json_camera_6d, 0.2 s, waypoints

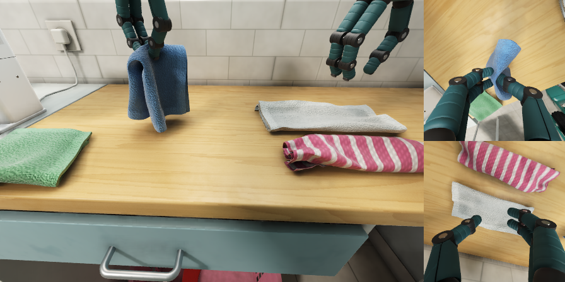R 243 -124 298, 0 81 59, -94 20 -27, 45, tips 0 -31 145, 12 31 147, -12 31 147. L -109 -160 311, -4 79 61, 79 40 -47, 3, tips 0 12 145, 12 -9 146, -12 -8 146. Base. Head 0 33. Camera 1063, 0 -84 -54
{"right": {"position": [0.243, -0.124, 0.298], "rotation": [0.335, 0.557, -0.760, -0.942, 0.201, -0.268], "gripper": 0.045, "thumb": [0.000, -0.031, 0.145], "index": [0.012, 0.031, 0.147], "middle": [-0.012, 0.031, 0.147]}, "left": {"position": [-0.109, -0.160, 0.311], "rotation": [0.617, -0.466, 0.634, 0.786, 0.403, -0.469], "gripper": 0.003, "thumb": [0.000, 0.012, 0.145], "index": [0.012, -0.009, 0.146], "middle": [-0.012, -0.008, 0.146]}, "base": [0.000, 0.000, 0.000], "head": [0.000, 0.576]}

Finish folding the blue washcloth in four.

{"right": {"position": [0.243, -0.123, 0.298], "rotation": [0.335, 0.557, -0.760, -0.942, 0.201, -0.268], "gripper": 0.045, "thumb": [0.000, -0.031, 0.145], "index": [0.012, 0.030, 0.146], "middle": [-0.012, 0.031, 0.147]}, "left": {"position": [-0.110, -0.158, 0.309], "rotation": [0.733, -0.403, 0.547, 0.679, 0.481, -0.555], "gripper": 0.000, "thumb": [0.000, -0.001, 0.140], "index": [0.012, 0.002, 0.142], "middle": [-0.012, 0.000, 0.143]}, "base": [0.000, 0.000, 0.000], "head": [0.000, 0.576]}
